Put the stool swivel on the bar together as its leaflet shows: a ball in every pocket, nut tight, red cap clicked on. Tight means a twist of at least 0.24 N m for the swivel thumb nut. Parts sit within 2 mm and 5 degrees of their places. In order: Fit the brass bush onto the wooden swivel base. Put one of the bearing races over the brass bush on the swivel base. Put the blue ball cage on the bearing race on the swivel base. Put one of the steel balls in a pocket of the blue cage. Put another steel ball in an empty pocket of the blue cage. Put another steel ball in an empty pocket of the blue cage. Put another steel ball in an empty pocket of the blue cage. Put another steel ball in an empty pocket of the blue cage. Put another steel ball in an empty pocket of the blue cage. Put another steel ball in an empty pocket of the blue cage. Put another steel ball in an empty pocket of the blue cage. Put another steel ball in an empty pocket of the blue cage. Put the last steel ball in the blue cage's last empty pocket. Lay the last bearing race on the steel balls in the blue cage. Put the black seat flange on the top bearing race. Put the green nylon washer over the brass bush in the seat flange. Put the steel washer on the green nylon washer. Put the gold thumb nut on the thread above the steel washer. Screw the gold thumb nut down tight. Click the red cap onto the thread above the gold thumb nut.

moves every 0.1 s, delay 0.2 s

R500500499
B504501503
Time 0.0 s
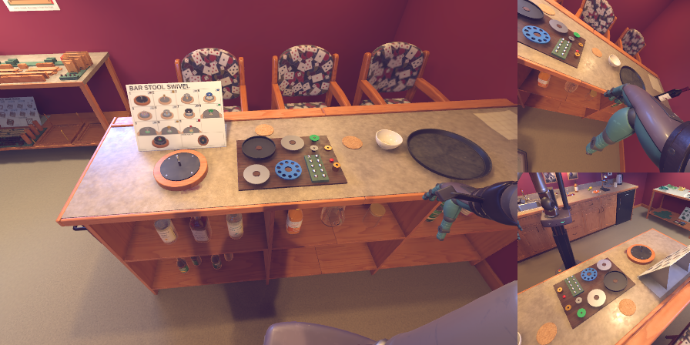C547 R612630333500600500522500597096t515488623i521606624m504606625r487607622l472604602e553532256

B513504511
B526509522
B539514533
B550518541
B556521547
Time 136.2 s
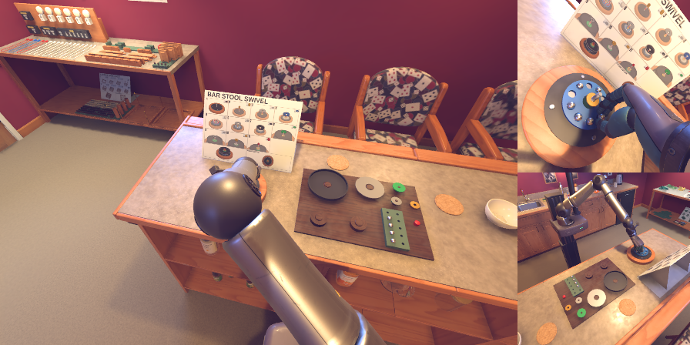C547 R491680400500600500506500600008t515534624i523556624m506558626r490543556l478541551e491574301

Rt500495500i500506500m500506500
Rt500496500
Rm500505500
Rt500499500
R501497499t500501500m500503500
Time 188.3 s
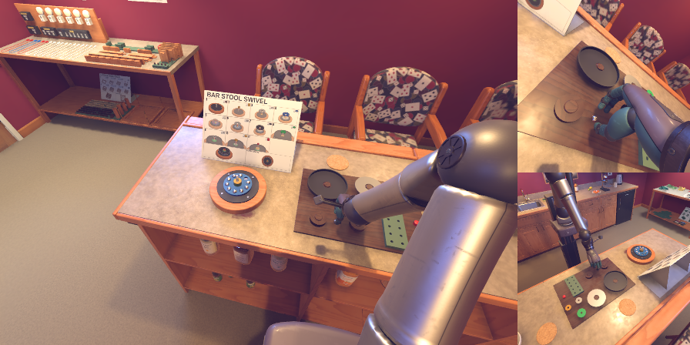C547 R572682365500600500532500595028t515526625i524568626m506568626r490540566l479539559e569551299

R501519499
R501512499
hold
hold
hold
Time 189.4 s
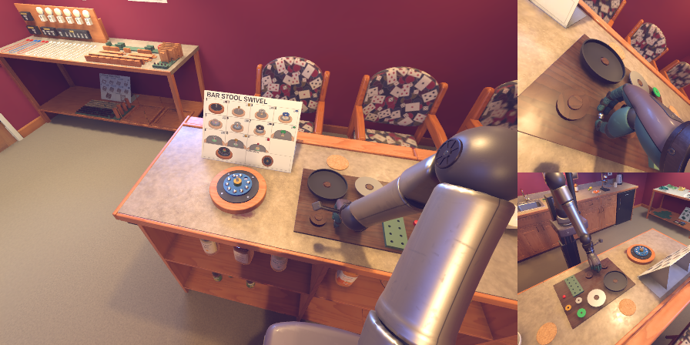C547 R572689365500600500532500595016t515532625i524563626m506563626r490540566l479539559e574557304

Rt501507497i499497498m500498498r500500499l500500499
Rt501512495i499495498m500496497r500500497l501500497
Rt502514495i499493498m500494497
Rr500500497
R500493499m500494498r500500497l501500498
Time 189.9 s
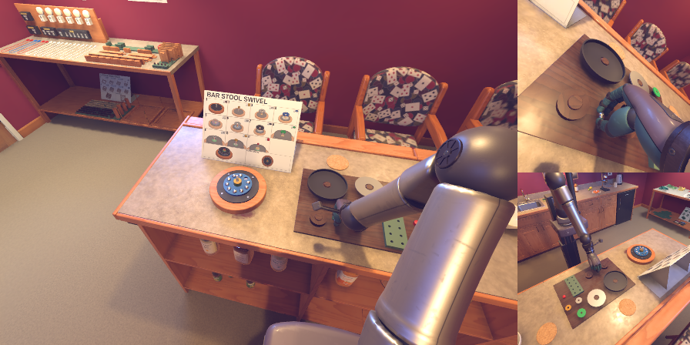C547 R572689365500600500532500595009t515536624i524560625m506560625r490540565l479539558e574557304

R500480499l500500498
R497469500r500500497l500500498
R492466503r500500497l500500498
R483471508
R474478514499499501500t501512496r500501497l500501498
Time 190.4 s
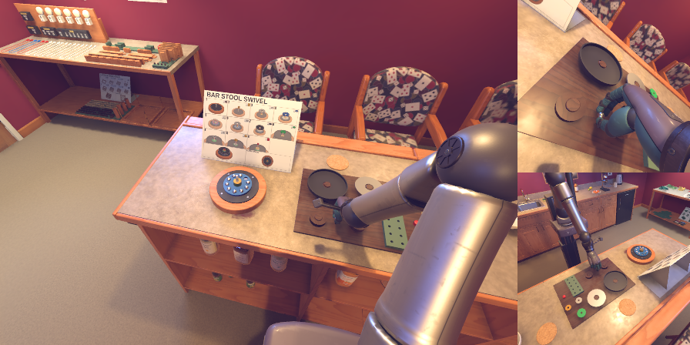C547 R572684365500600500532500595008t515536624i524559625m506559625r490540561l479539555e570552300

R467484518
R464488519498499502500e449498506
R463490520e442502506
R463491519499499502500r499501499l500501499
R464492519e422512503
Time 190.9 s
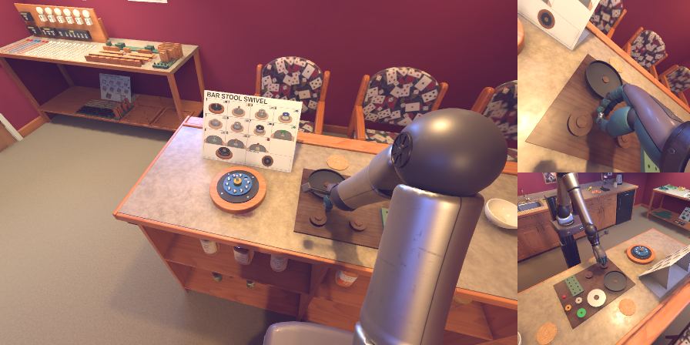C547 R561675372498600499532502595008t515536624i524559625m506559625r490541557l479540552e551547299

R464491519500499501500e425516500
R464491519500499501500r500502499l500501500e432519498
R458490523499499502500
R451488527499499502500
R444487530499499502500
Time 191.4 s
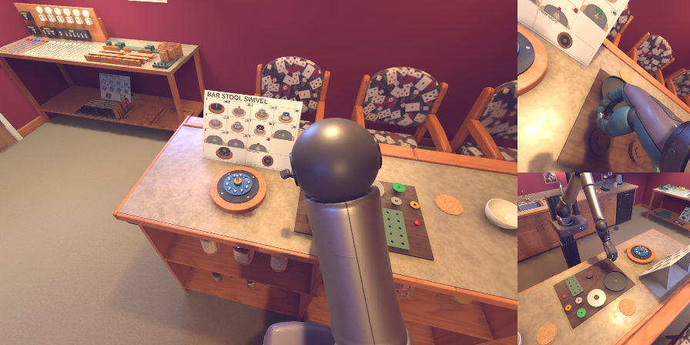C547 R545671381496600497530504595008t515536624i524559625m506559625r490542556l478541551e521552300

R442486531499499502500
R442487531499498503500
R443487531
R443487531499499503500e472532503
R443487531499499503500e476533505
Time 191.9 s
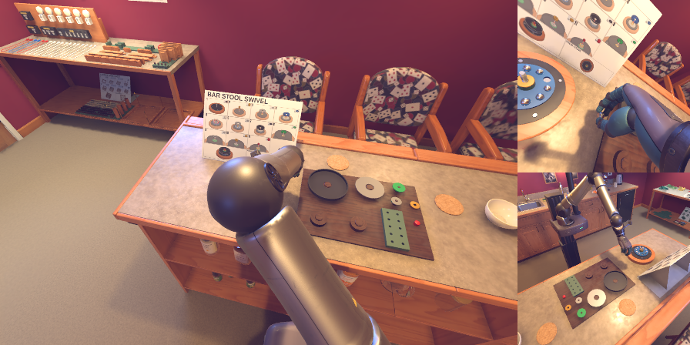C547 R521666394493600495528507596008t515536624i524559625m506559625r490543556l478542551e497565298

R447488529499499503500e483531508
R454490525e489527510
R465496518500499502500e494521509
R476502512e496517509
R487511506e498513508
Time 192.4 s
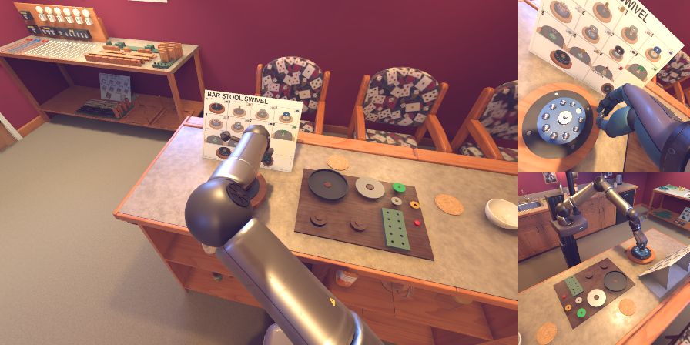C547 R497661408489599493526509596008t515536624i524559625m506559625r490543556l478542551e487578300

R494516503e498513507
R499513500e499508505
Re499506503
hold
Rt501511496i498492497
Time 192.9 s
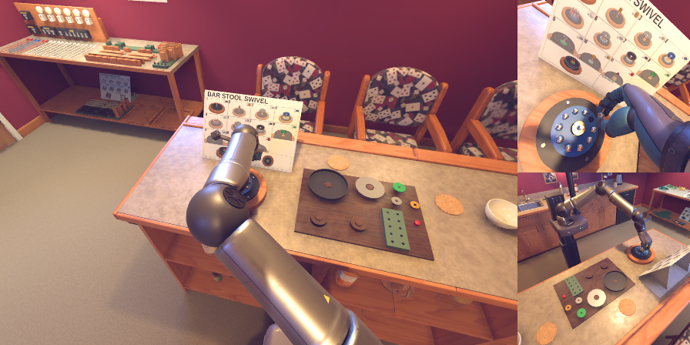C547 R490665411488599493525510596008t515536624i524559625m506559625r490543556l478542551e486584303

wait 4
R501498499
hold
hold
hold
R501499498
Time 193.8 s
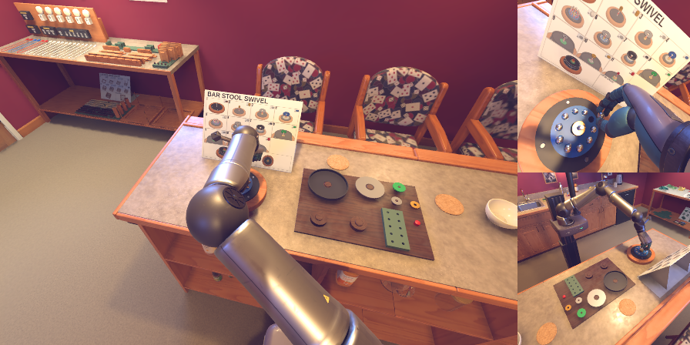C547 R490665411488599493525510596008t515536624i524559625m506559625r490543556l478542551e486584303

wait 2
R501508499
R501518499
R501526499499500500500
R500527499
R500526498
R501522498
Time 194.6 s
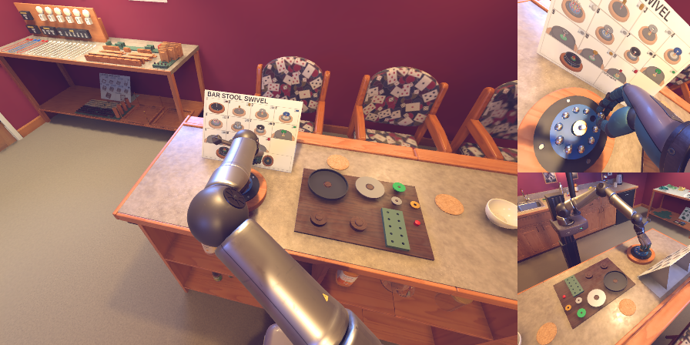C547 R490670411488599493525510596008t515536624i524559625m506559625r490543556l478542551e486586304

R501515498
hold
hold
hold
Rt501509497i499495498m500496498
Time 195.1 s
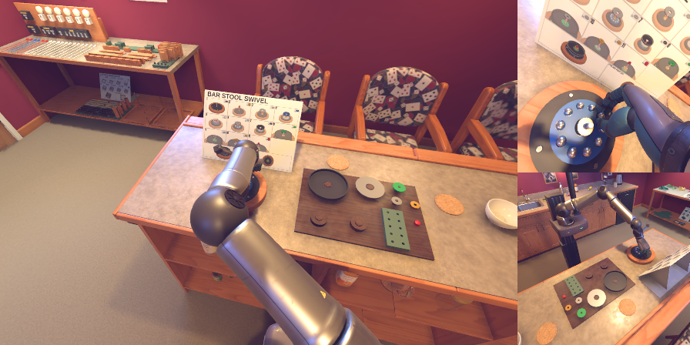C547 R490679411488599492525510596008t515536624i524558625m506559625r490543556l478542551e486590306

Rt500503499i500498499m500499499
Rt500499500i500501500m500501500
Rt500497500i500503500m500503500
Rt500496500i500505500m500505500
hold
Rr500499501l500499501
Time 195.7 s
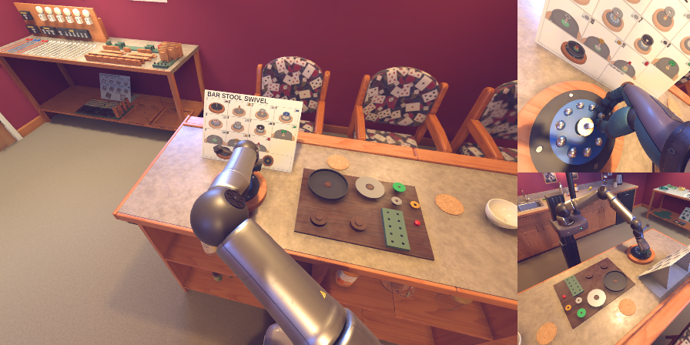C547 R490679411488599492525510596011t515534624i524560625m506560624r490543556l478542551e486590306

Rt500498500i499502500r500499502l500500503
R501497499t500498501m500501501r500498506l500499504
R501488499r500499504l501497504
R501476499r500498506l501498505e499492495
R501464498t500499500r500499505e500486492
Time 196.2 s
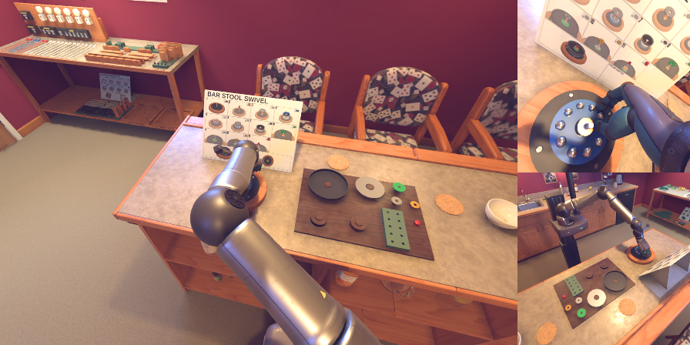C547 R490679411488599492525510596020t515530624i524565625m506564625r490542558l478541554e486590306

R501459498e501484492
R501463498r500500502l500500502e502486493
R501471499e502490495
R500483499e501495498
Re500499499
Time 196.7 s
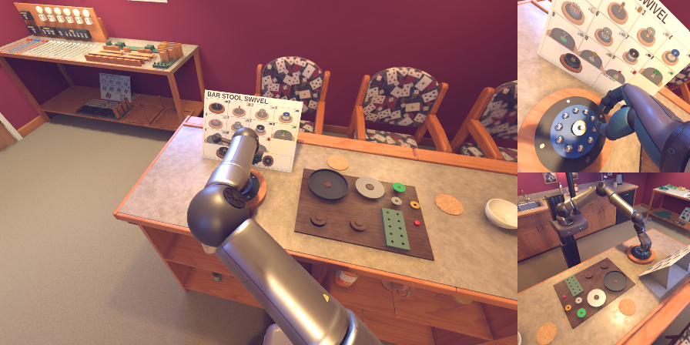C547 R490666411488599493526510596022t514528624i524565625m506565625r490540565l478539559e486584303

hold
R501499498
hold
hold
hold
hold
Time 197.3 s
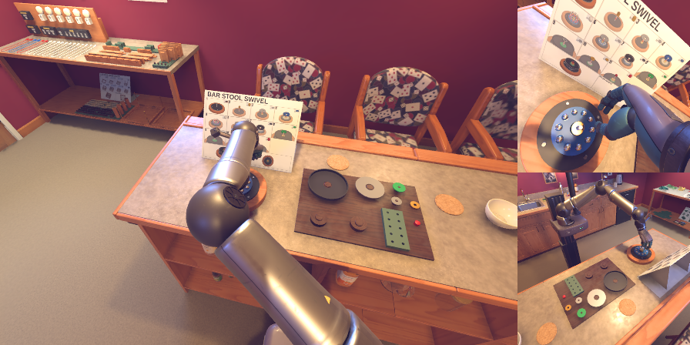C547 R490662411488599493525510596022t514528624i524565625m506565625r490540566l478539560e486583303

hold
Rt500498500i500504501m500501500
Rt500484502i501521501m500512501r500500506l501500501
Rt499462499i500543495m500532499r498507527l501499514
Rt499449490i498549488m499548492r496544548l497521540
Rt500453482i497540484m498549484r497578536l491560540
Rt500471483r500577512l490583509
Ri499512491r498546493l493563487
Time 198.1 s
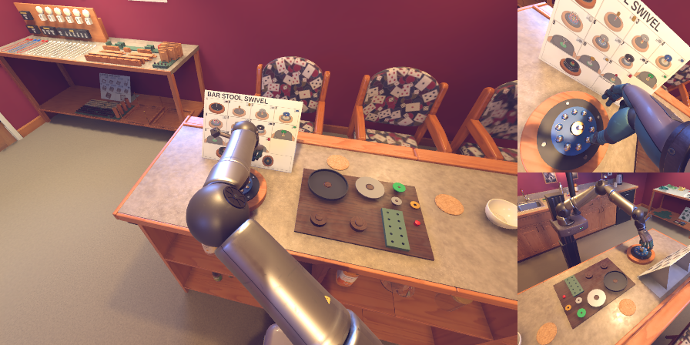C547 R490662411488599492525510596091t514494624i524605622m506595625r489548596l479539578e486583303

Rt501495495m499507495l498531479
Rr500510495l500509490
R503496499t501507506i500489509m500489509r500493508l503493507
R505491499t500512509m500488510r500491508l503492509
R514490498501500500500i500489509m500488509r500489508l502492508
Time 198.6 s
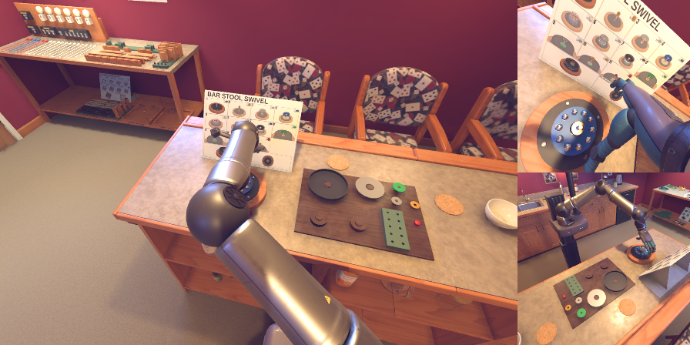C547 R490662411488599493525510596096t515464607i521629607m504629609r488626607l469623585e486583303

R525494497502499499500t500509506r500495503l501495504
R539500496t500503503i499500500m500499500
R551504495502499498500t500497498i500498500m500499500e516486506
R561506495503500498500t500496497i500498501e521484509
R564507495503500498500t500499499m500499501e525484511
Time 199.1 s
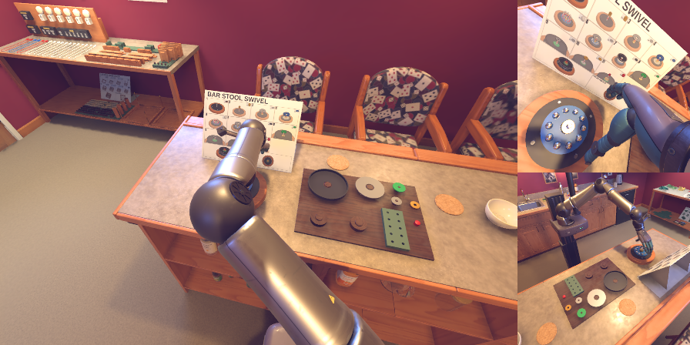C547 R497660411489599494525509597096t515478618i521617618m504616620r488616616l473611598e489579303

R566507495503500498500t500503502e530483513
R565507495503499498500t500504503i500501500m500501500e534483514
R566507494503499498500t500505502i500498502m500498501e537484515
R566507494503499498500t500500499i500499500m499500500
R566507494503500497500t500500499i500499500m499500500l499502498
